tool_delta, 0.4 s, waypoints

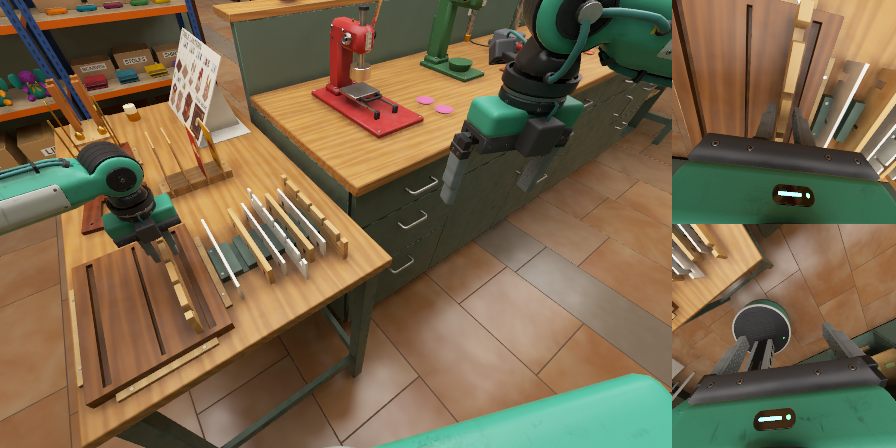R 210 262 326, 0 100 0, 98 0 22, 110. L -355 489 395, 0 100 1, 82 0 57, 25. Base. Camera 568, 0 72 70, 100 0 0

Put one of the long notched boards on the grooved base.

R500500500500500500500 L500500510500499500500 B501500500
